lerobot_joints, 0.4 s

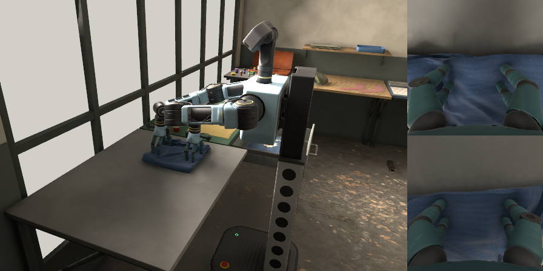R joints 75 5 -89 48 -102 79 -43, 573 -44 765, 1 0 -100, -5 -100 0, 100, tips 19 -58 131, 19 58 131, -19 58 131, -19 -58 131. L joints 85 9 -109 96 82 -71 -3, 378 -34 764, 0 0 -100, 5 100 0, 84, tips 19 51 131, 19 -50 131, -19 -49 132, -19 49 131. Torso joints 634. Base. Camera -151 1304 1512, 31 -86 -40, -94 -35 3
{"right_j1.pos": 74.5, "right_j2.pos": 4.8, "right_j3.pos": -89.5, "right_j4.pos": 47.8, "right_j5.pos": -101.5, "right_j6.pos": 78.7, "right_j7.pos": -42.9, "right_grip.pos": 90, "right_thumb_x.pos": 18.9, "right_thumb_y.pos": -58.4, "right_thumb_z.pos": 130.7, "right_index_x.pos": 18.6, "right_index_y.pos": 57.9, "right_index_z.pos": 131.2, "right_middle_x.pos": -18.6, "right_middle_y.pos": 57.8, "right_middle_z.pos": 131.3, "right_ring_x.pos": -18.6, "right_ring_y.pos": -58.1, "right_ring_z.pos": 130.9, "left_j1.pos": 84.6, "left_j2.pos": 8.7, "left_j3.pos": -108.8, "left_j4.pos": 95.8, "left_j5.pos": 81.9, "left_j6.pos": -71.3, "left_j7.pos": -3.2, "left_grip.pos": 75, "left_thumb_x.pos": 18.8, "left_thumb_y.pos": 50.9, "left_thumb_z.pos": 131.5, "left_index_x.pos": 18.6, "left_index_y.pos": -49.5, "left_index_z.pos": 130.9, "left_middle_x.pos": -18.6, "left_middle_y.pos": -49.1, "left_middle_z.pos": 131.6, "left_ring_x.pos": -18.6, "left_ring_y.pos": 48.8, "left_ring_z.pos": 131.1, "t1.pos": 634.1, "forward.pos": 0.0, "left.pos": 0.0, "turn_left.pos": 0.0}

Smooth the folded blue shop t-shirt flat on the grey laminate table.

{"right_j1.pos": 73.9, "right_j2.pos": 9.9, "right_j3.pos": -89.4, "right_j4.pos": 55.7, "right_j5.pos": -102.1, "right_j6.pos": 79.0, "right_j7.pos": -31.0, "right_grip.pos": 89, "right_thumb_x.pos": 18.9, "right_thumb_y.pos": -57.4, "right_thumb_z.pos": 131.7, "right_index_x.pos": 18.6, "right_index_y.pos": 58.2, "right_index_z.pos": 131.2, "right_middle_x.pos": -18.6, "right_middle_y.pos": 57.8, "right_middle_z.pos": 130.3, "right_ring_x.pos": -18.6, "right_ring_y.pos": -58.3, "right_ring_z.pos": 130.9, "left_j1.pos": 85.4, "left_j2.pos": 12.4, "left_j3.pos": -110.0, "left_j4.pos": 100.7, "left_j5.pos": 81.1, "left_j6.pos": -70.8, "left_j7.pos": -11.5, "left_grip.pos": 75, "left_thumb_x.pos": 18.8, "left_thumb_y.pos": 50.9, "left_thumb_z.pos": 131.5, "left_index_x.pos": 18.6, "left_index_y.pos": -49.1, "left_index_z.pos": 131.0, "left_middle_x.pos": -18.6, "left_middle_y.pos": -47.9, "left_middle_z.pos": 131.6, "left_ring_x.pos": -18.6, "left_ring_y.pos": 49.1, "left_ring_z.pos": 131.1, "t1.pos": 633.9, "forward.pos": 0.0, "left.pos": 0.1, "turn_left.pos": 0.0}
